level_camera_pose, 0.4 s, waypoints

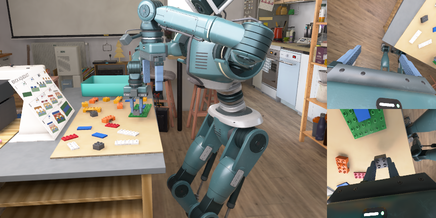R -137 420 1380, 0 100 -1, 99 0 -14, 31. L -37 184 895, -1 100 1, -34 -1 94, 110. Base. Camera 487, 0 29 96, 100 2 0
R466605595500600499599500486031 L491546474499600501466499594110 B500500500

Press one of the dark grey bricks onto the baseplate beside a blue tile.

R465609614500600499599500490001 L491546474499600500466499594110
